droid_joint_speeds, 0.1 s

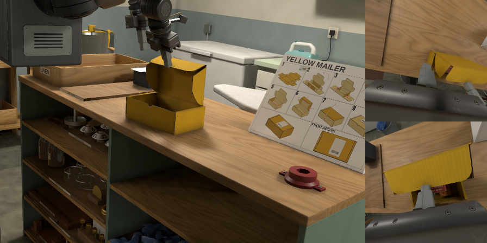R joints 109 7 -108 115 -64 -17 7, 518 -3 210, 43 21 -87, 18 -97 -15, 0. L joints 121 29 -124 109 -54 15 1, 540 191 234, 12 -15 -98, 20 -96 18, 0. Torso joints 804. Base. Camera -338 -1216 454, 59 76 -29, 80 -59 8

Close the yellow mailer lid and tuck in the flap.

[-0.12, -0.05, -0.12, 0.30, -0.04, -0.31, 0.31, 1.00, -0.33, -0.41, -0.04, -0.88, 0.03, 0.61, -0.42, 1.00, -0.002, 0.000, 0.000, 0.00]
